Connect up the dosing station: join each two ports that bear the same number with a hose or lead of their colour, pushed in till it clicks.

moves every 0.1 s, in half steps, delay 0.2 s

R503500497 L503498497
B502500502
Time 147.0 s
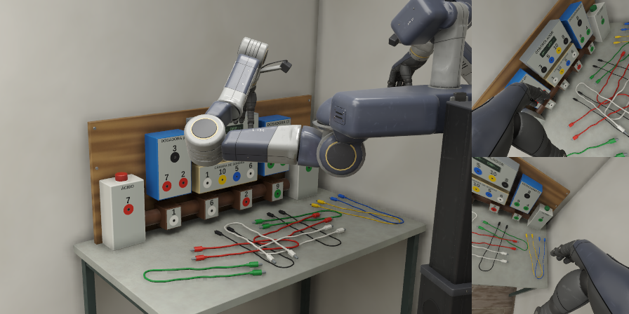C515 R622566672500600500474500597096t515488623i521606624m504606625r487607622l472604602e689565648 L506584645500600500526500404096t515512623i521394624m504394625r487393622l472396602e483576562

R501498498 B508499506
B517497513
B526495520
B533494525
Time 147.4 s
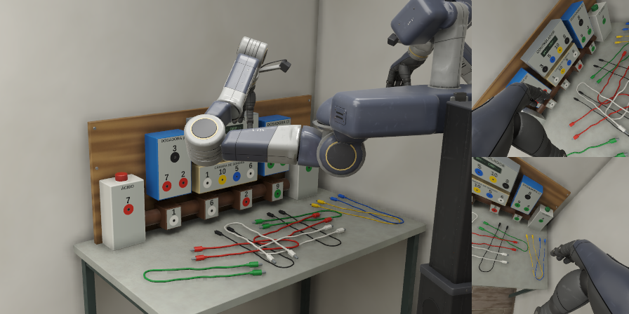C515 R620566675500600500472500596096t515488623i521606624m504606625r487607622l472604602e687565653 L504583645500600500528500404096t515512623i521394624m504394625r487393622l472396602e483576563

B540494530
B545493535
B550493538
B552493540
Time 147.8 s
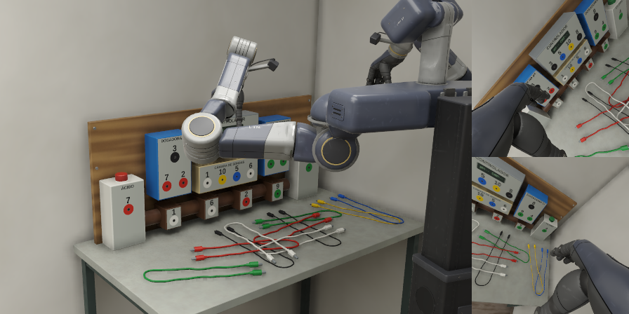C515 R606566693500600500464500593096t515488623i521606624m504606625r487607622l472604602e675565676 L494583653500600500537500407096t515512623i521394624m504394625r487393622l472396602e480576568

B554492542
B555492542
B554492541
B551493539
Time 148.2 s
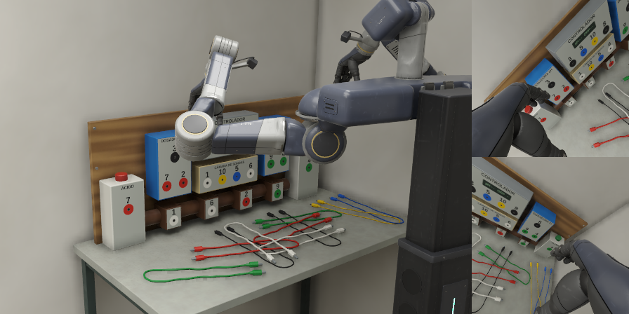C515 R584566714500600500452500588096t515488623i521606624m504606625r487607622l472604602e655565706 L478583660500600500548500412096t515512623i521394624m504394625r487393622l472396602e475576575

B548493537
B543494534
B537494529
B530495523
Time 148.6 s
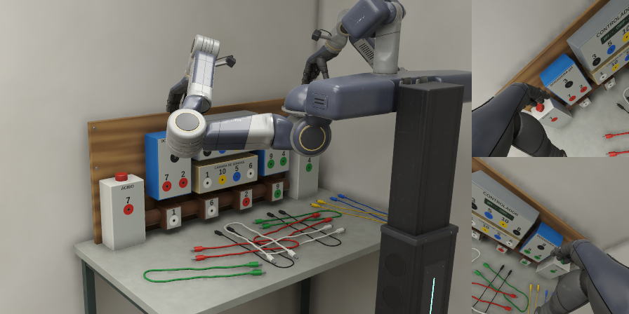C515 R562566731500600500442500582096t515488623i521606624m504606625r487607622l472604602e633565731 L462584666500600500558499418096t515512623i521394624m504394625r487393622l472396602e470576579

L504498495 B523496517
B514498511
B506499505
R505498494
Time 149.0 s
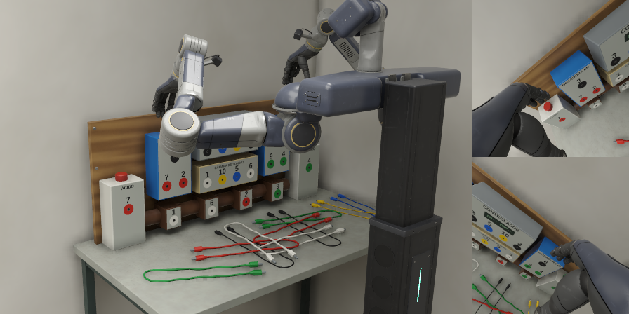C515 R550567739500600500438501578096t515488623i521606624m504606625r487607622l472604602e622565742 L454584668500600500562499422096t515512623i521394624m504394625r487393622l472396602e467576582

hold
hold
hold
hold
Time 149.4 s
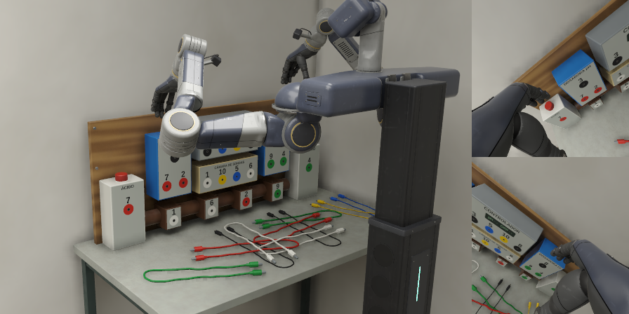C515 R551566738500600500438500578096t515488623i521606624m504606625r487607622l472604602e621565742 L455583666500600500562500422096t515512623i521394624m504394625r487393622l472396602e467576582

hold
hold
hold
hold
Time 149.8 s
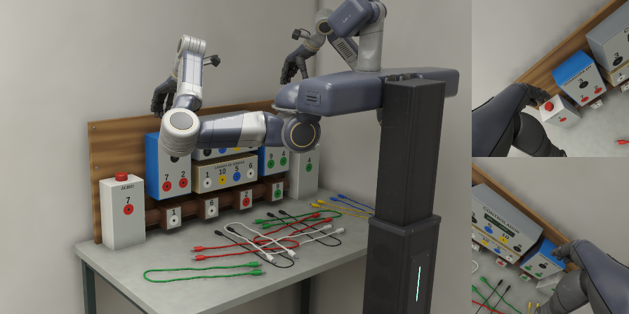C515 R550567739500600500438500578096t515488623i521606624m504606625r487607622l472604602e621565743 L454584667500600500562499422096t515512623i521394624m504394625r487393622l472396602e467576582

hold
Ri499500500m500495500r500499500
Ri497500500m500471496r500482501l500495503
Ri495500500m501447477r501452490l503467506
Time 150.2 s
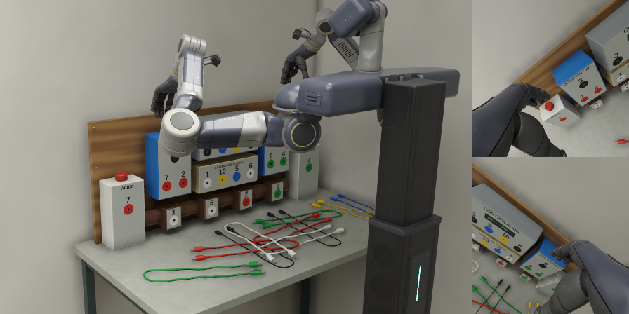C515 R550566738500600500438500578096t515488623i521606624m504605625r487606622l472604602e621565743 L455584667500600500562500422096t515512623i521394624m504394625r487393622l472396602e467576582

Ri495500500m502447460r502438461l507440489
Rm502469455r502456449l507443460
Rm501489471r501482461l502470455
Rm500499489r501498481l500495471
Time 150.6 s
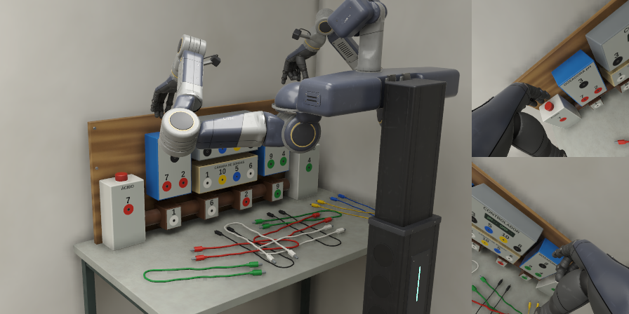C515 R550566738500600500438500578073t515488623i515605624m506546587r489542587l478544592e621565743 L455584667500600500562500422096t515512623i521394624m504394625r487393622l472396602e467576582

Rm500499497l501501489
Rr500500495l501500495
R500508497499500502500t500508502i500486502l501500497e506500500 L505500497501502498500t500492501i500508501m500508500r500508500l500506503
R500520494497502503500t500512501i500483498e518502500 L509502492505508497500t500489501i500512501m500512500r500512500l500509505
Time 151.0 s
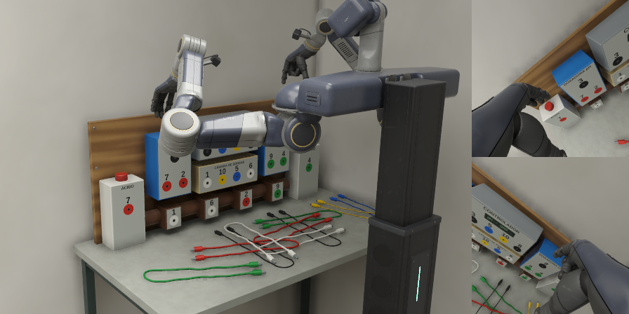C515 R550566738500600500438500578072t515488623i515605624m506544575r490540568l479539561e621565743 L455584667500600500562500422096t515512623i521394624m504394625r487393622l472396602e467576582

R495544490495502506500t500512501i500485496e534508500 L516504485509518492500t500488501i500513501m500512500r500512500
R489570485492504509500t500510498i500488486e547508498 L521508476516526487500t500488500i500511500m500512500r500512500l501506503
R484592481490504512500t500509493i501488485e559510495 L526512470520534480500t500488500i500511500m500512500r500512500l501509503
R483604477490506515500t500512486i501489488e549528498 L530514468521540476500t500488500i500511500m500512500r500512500l500510502
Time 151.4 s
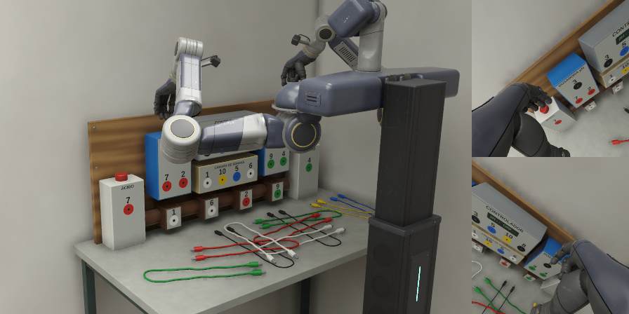C515 R548576737496600496439501579048t515501624i515585619m506543575r490540566l479539560e628566742 L457585665507600507552502415075t515498624i521409626m504408625r488407622l472405607e468584578

R480612477489506517500t500511484i501490495e527560502 L530514468519542474500t500488500i500511500m500512500r500512500l500511501
R478614479487506515500t501512488i501494499 L528514471516540475500t500489500i500512500m500512500r500512500l500512500
R481614479487506515500t501511494i500495500e507600498 L521512478513532479500t500490500i500512500m500512500r500512500l500512500
R481614479489506517500t501510498i500495500 L516508485509522487500t500491500i500506500m500510500r500507500l500512500
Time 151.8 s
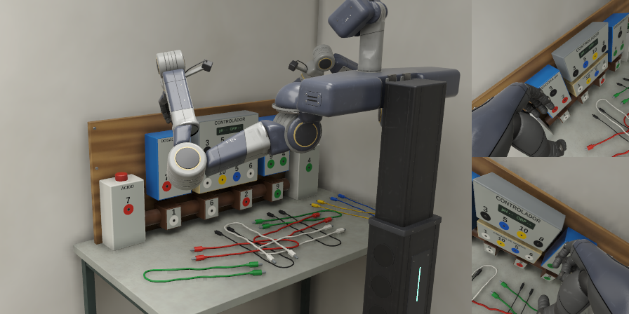C515 R543600732485598488443501582026t516516608i517571608m506543575r490540566l479539560e635577742 L464588658528595516525508404045t515484624i521424626m504423625r488423622l473419609e472598575

R483614477491506516500t500503500 L511502491504512493500t500492500i500506500m500505500r500505500l500505500
R485614477493506515500i500498500e515590476 L507500495t500497500m500503500r500504500l500504500
R488614480494508513500t501500500e520588470 Lt500501500i500502500m500501500r500503500
R490616484494508513500t501503500e523586461 L503498500500500500500t501492498i500506499m500504499
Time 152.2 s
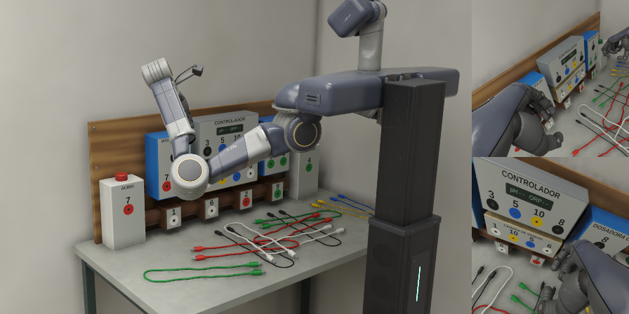C515 R538626727473595481446501584016t517524607i517567608m506543575r490540566l479539560e638599739 L466589656537592516516511402027t515474625i521433626m504433625r488432622l472429609e473602576

R492616482495508512500t500501499i500497499e522582456 L503498500t500498500i500501500m500501500
R493616484495508512500t500508497i501491496m500500498r500501498l500500498e522578450 Lt500492498i500504499m500502499
R493616486495508512500t500502499i500498499m500500499r501500500l501500500e520574443 Lt499502501i500498500m500499500
R493618486497508510500t501508498i501495498m500500498r500500498l500500498e518570439 Li500498500
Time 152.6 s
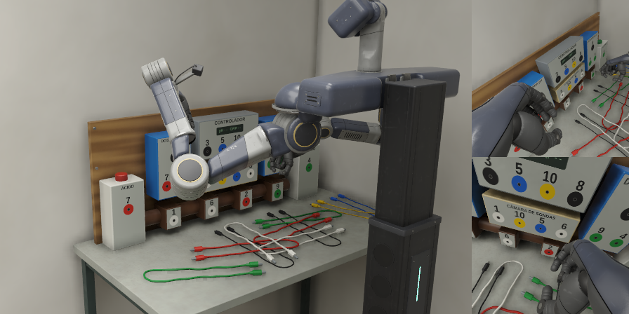C515 R535651723464591479451501587012t517527605i518564607m506543574r490540566l479539559e643617729 L467589656537592516516511402020t515471624i521436625m504435625r488433622l472431609e473602576

R495610485497508510500t500498502i499505502m500500501r500500501l500500501e512562439
R495598485497506510500e508552444
R496576489496504507500e504538456
R498550493499504504500e501524472
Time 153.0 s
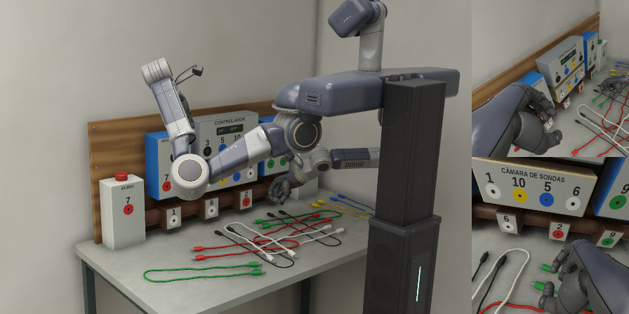C515 R533675719456587478456500590010t517529606i518565607m506543574r490540565l478539559e646631716 L467589656537592516516511402023t515472625i521434625m504434625r488433622l472431609e473602576

R500526497e499514486
hold
hold
hold
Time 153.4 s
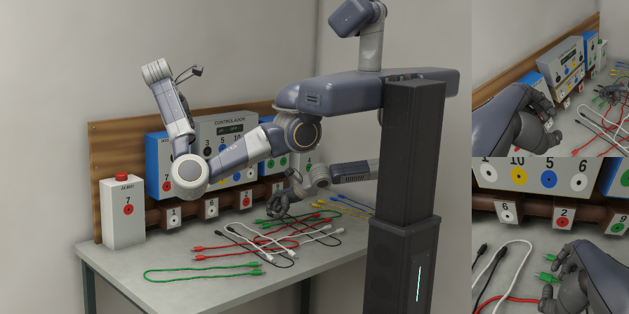C515 R532682718453586478457500590012t517528606i517566607m506543574r490540566l478539560e646635712 L467589656537592516516511402023t515473625i521434625m504434625r488433622l472431609e473602576

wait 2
R504498501 L506498500
hold
L504498498
hold
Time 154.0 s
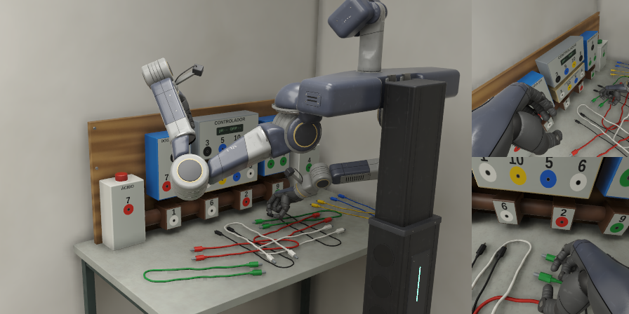C515 R532682719454586478457500590012t517528606i517566607m506543574r490540566l478539560e647634712 L467589656537592516516511402023t515473625i521434625m504434625r488433622l472431609e473602576

hold
R497508503
R492518509
R485530514
R483540514
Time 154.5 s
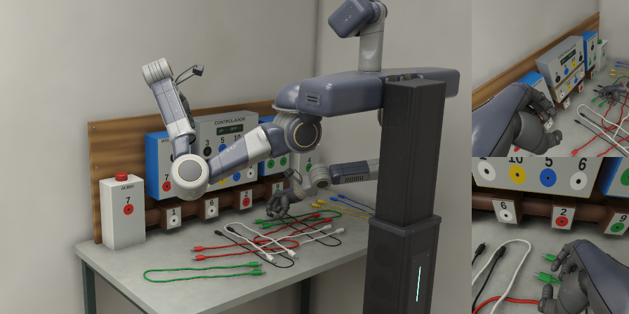C515 R531684720454586478457500590012t517528606i517566607m506543574r490540566l478539560e645635712 L467589656537592516516511402023t515473625i521434625m504434625r488433622l472431609e473602576

R488540511
R495536506t500504500i500496500
R499526502t500505500
R502516501i500495500
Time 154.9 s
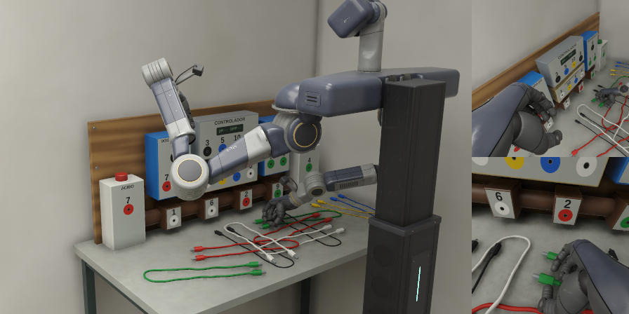C515 R528693722454586478457500590011t517528607i517566607m506543574r490540566l478539560e642638710 L467589656537592516516511402023t515473625i521434625m504434625r488433622l472431609e473602576

Ri500495500
R503502500i500495500
Rt500496500i500495500
Rt501504497i501494497
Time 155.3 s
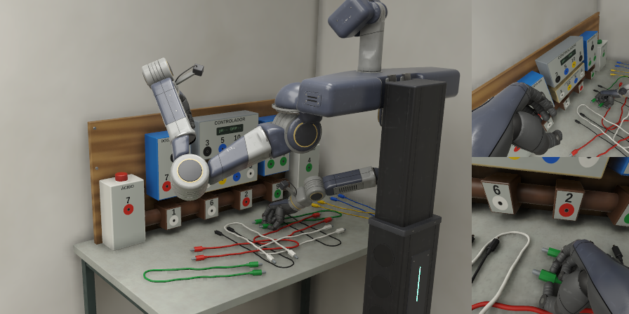C515 R528695723454586478457500590005t517532607i518561608m506543574r490540566l478539560e642638709 L467589656537592516516511402023t515473625i521434625m504434625r488433622l472431609e473602576

Rt502518491i503484490m500501498r500500498l501500498
Rt504528483i506476482m500500497r500500497
Rt504529480i506474479m500500497l501500497
Rt504529480m500500497r500500497
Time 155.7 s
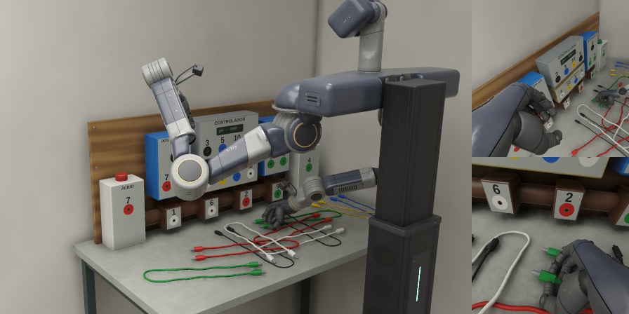C515 R528695723454586478457500590002t518533606i520558607m506544572r490540564l479539558e641638709 L467589656537592516516511402023t515473625i521434625m504434625r488433622l472431609e473602576

Rt503526483i505476482m500500497r500500497l501500497
Rt503521487i505479486m500500497
R502494501t502517490i504482489m500500497r500500497l500500498
R500486500t501513493i503486492m500500497l500500498
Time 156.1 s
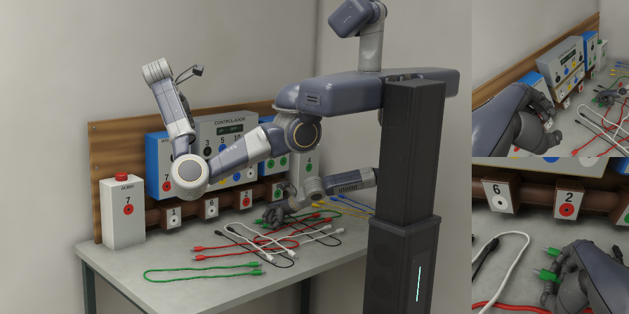C515 R528695723454586478457500590001t518535606i518558608m506543568r490540561l479539555e642638709 L467589656537592516516511402023t515473625i521434625m504434625r488433622l472431609e473602576

R501466498m500500497r500501497l500500498e501486517
R503446500t501514492m500500497r500501497l500501498e505480525
R507436504496506499500e502480525
R512436508491512495500e499482523
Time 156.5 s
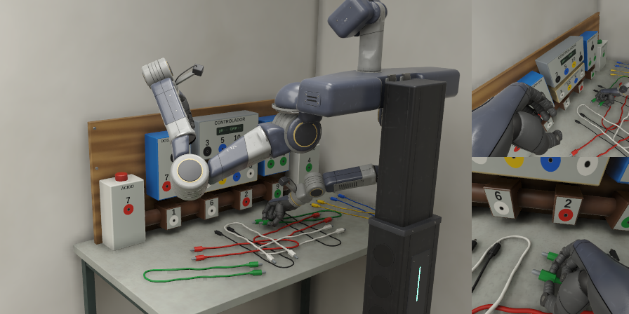C515 R528688723454586478457500590002t518534606i518558608m506543564r490541558l479540553e642636712 L467589656537592516516511402023t515473625i521434625m504434625r488433622l472431609e473602576

R520450514485520490500m500502499r499501499l500501499e494486519
R529468522479530487500e490494512
R536482526473538485500e490500505
R541490529468540486500r500502499l500501500e490500502
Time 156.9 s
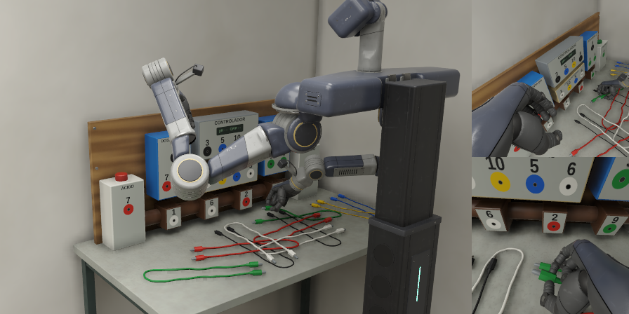C515 R532678726456586476472512595003t518534606i518558608m506545563r490541556l478541551e642633716 L467589656537592516516511402023t515473625i521434625m504434625r488433622l472431609e473602576

R541496532465542489500e493502499
R541500538465544491500t502516491i503485491e497504497
R540502542466544497500e501506493
R538504548467544501500e503506490
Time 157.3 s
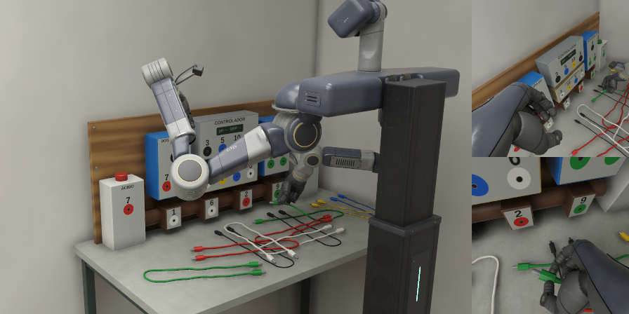C515 R540676733454583469505538592003t518534606i518558608m506545562r490543556l478542551e641634715 L467589656537592516516511402023t515473625i521434625m504434625r488433622l472431609e473602576

R537506550468546504500e506508487
R538506551468546507500e506510484
R537508552470546511500e508512481
R537508552471546515500e510512479
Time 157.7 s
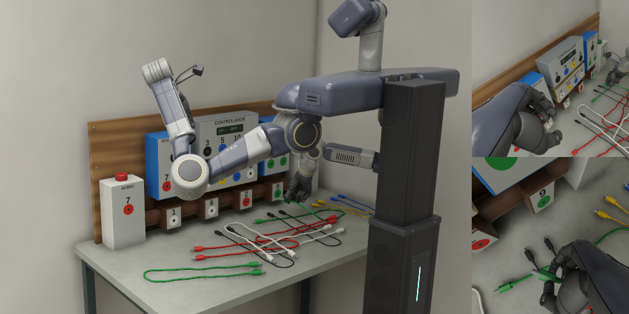C515 R548677743440573467533560573003t518534606i519558608m506545562r490543556l478542551e642636712 L467589656537592516516511402023t515473625i521434625m504434625r488433622l472431609e473602576

R534508550474544518500e507512480
R529508549477542517500e503510481
R517512551483534514500e495504496
R501514551488524511500e487498512
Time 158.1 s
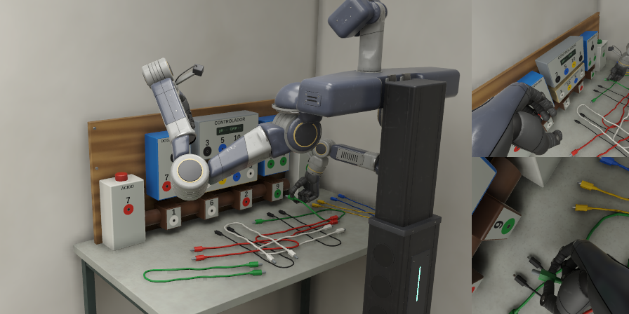C515 R554679755423559477544577546003t518534606i519558608m506545562r490543556l478542551e644639707 L467589656537592516516511402023t515473625i521434625m504434625r488433622l472431609e473602576

R485514548494514508500e479490527
R475514545
R474510536t502517490i502483489
R481506523t503520488i504481487
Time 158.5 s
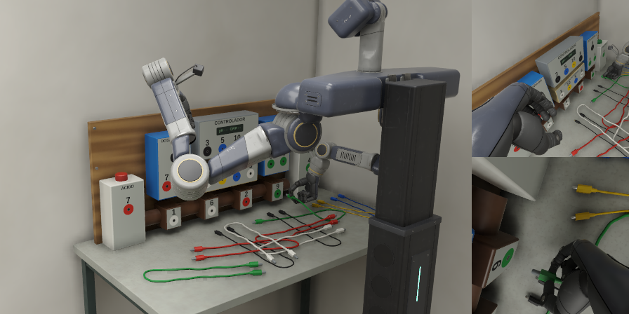C515 R551682766417553483545582536003t518534606i519558608m506545562r490543556l478542551e640637712 L467589656537592516516511402023t515473625i521434625m504434625r488433622l472431609e473602576

R491502511t503521487i503480486
hold
hold
R503500500500502500500
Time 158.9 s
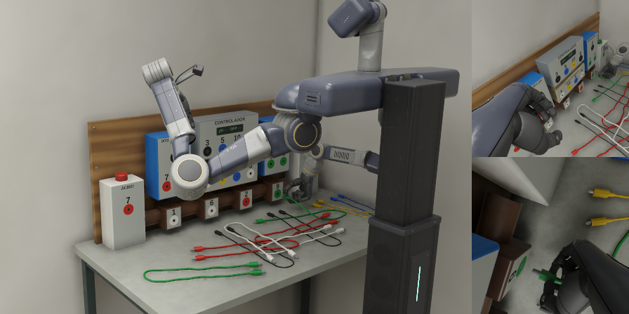C515 R548683770417553483545582536003t518534606i519558608m506545562r490543556l478542551e637635715 L467589656537592516516511402023t515473625i521434625m504434625r488433622l472431609e473602576

hold
hold
R499498502498502499500
R493498505497504497500
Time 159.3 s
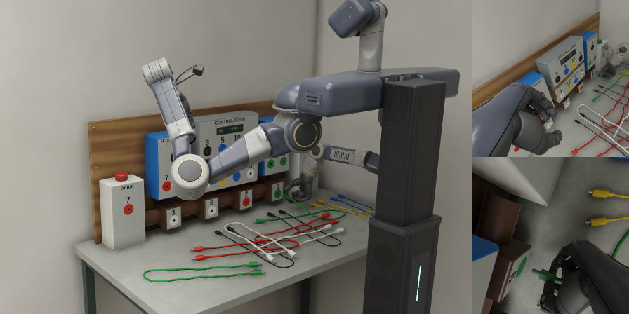C515 R548683770417553484545582535003t518534606i519558608m506545562r490543556l478542551e637635715 L467589656537592516516511402023t515473625i521434625m504434625r488433622l472431609e473602576

R492498506495506496500
R490500505495506496500
R493500505
R496498505
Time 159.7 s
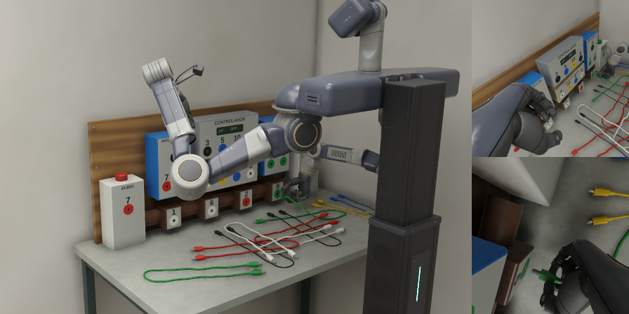C515 R546683771418555485548582531003t518534606i519558608m506545562r490543556l478542551e634634718 L467589656537592516516511402023t515473625i521434625m504434625r488433622l472431609e473602576

R498498506
R498498506 L504498498
R497498503
R497500503
